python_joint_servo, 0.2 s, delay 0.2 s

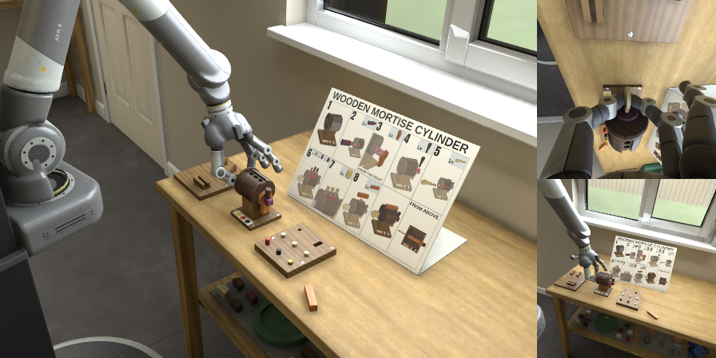R joints 8 17 -9 127 -32 35 7, 477 -192 879, 7 -27 -96, 97 -20 12, 6, tips 0 -15 175, 30 94 176, 0 14 178, -30 94 176. Torso joints 693. Camera -364 -1014 1597, 64 56 -52, 66 -75 0
arm.servo_j([0.139, 0.298, -0.158, 2.212, -0.563, 0.610, 0.121])
arm.gripper.move(0.006)
arm.move_thumb(0.000, -0.015, 0.175)
arm.move_index(0.030, 0.094, 0.176)
arm.move_middle(0.000, 0.014, 0.178)
arm.move_ring(-0.030, 0.094, 0.176)
torso.move(0.693)

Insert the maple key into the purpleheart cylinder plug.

arm.servo_j([0.131, 0.297, -0.158, 2.213, -0.566, 0.612, 0.131])
arm.gripper.move(0.018)
arm.move_thumb(0.000, -0.021, 0.176)
arm.move_index(0.030, 0.121, 0.159)
arm.move_middle(0.000, 0.020, 0.178)
arm.move_ring(-0.030, 0.120, 0.160)
